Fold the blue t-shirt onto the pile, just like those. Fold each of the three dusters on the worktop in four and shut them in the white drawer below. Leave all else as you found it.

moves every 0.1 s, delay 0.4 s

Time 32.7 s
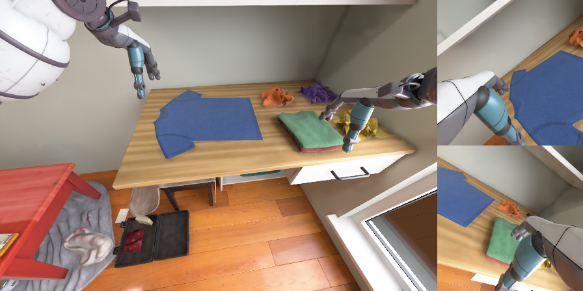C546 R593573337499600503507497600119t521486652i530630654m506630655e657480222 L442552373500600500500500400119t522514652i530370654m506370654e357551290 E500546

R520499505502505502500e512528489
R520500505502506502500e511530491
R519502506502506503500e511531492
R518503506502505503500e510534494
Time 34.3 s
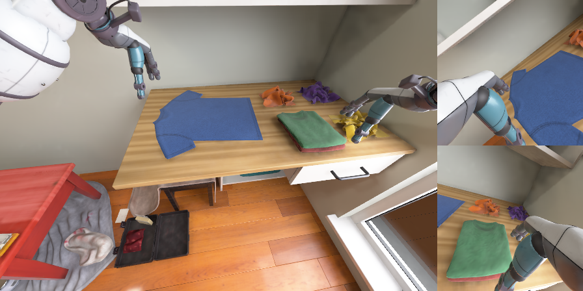C546 R615577350484598513532493594119t521486652i530630654m506630655e672533217 L442552373500600500500500400119t522514652i530370654m506370654e357551290 E500546

R474502522499497501500e489527536
R472501523500497500500e488522537
R469499523500496500500e487518537
R467496522500496500500e485515538
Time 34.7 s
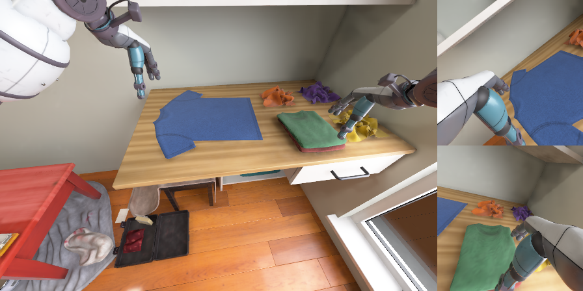C546 R609580358480597512532495595119t521486652i530630654m506630655e670548228 L442552373500600500500500400119t522514652i530370654m506370654e357551290 E500546

R465493521500495499500e483511540
R464492521500495498500e482509540
R463490520500495497500e481504541
R463488518500495497500e480499540
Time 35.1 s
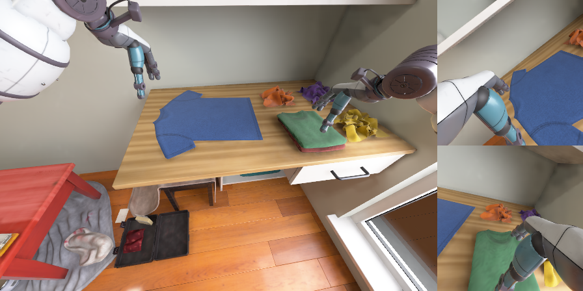C546 R598580368478597510527497596119t521486652i530630654m506630655e665558243 L442552373500600500500500400119t522514652i530370654m506370654e357551290 E500546

R464487517500495497500e480497538
R464485516501495497500e480496535
R465485514501495496500e479494534
R466484512501496495500e480491532
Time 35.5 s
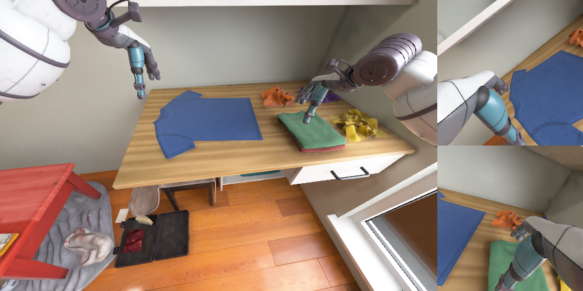C546 R583577376480598507520497598119t521486652i530630654m506630655e658561260 L442552373500600500500500400119t522514652i530370654m506370654e357551290 E500546

R467485510501496495500e480490530
R470485509501496495500e481489527
R472485509501496496500e481489525
R474486507501497496500e483488522
